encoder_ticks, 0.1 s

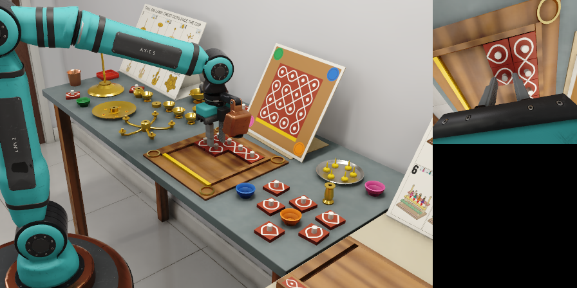R joints 16 -6 116 0 70 66, 561 -145 46, 0 0 -100, 99 14 0, 32. Camera -83 -1249 703, 45 76 -46, 86 -51 0
2232,1985,3363,2046,2842,2797,32

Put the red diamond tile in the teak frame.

2218,1964,3323,2046,2902,2802,32
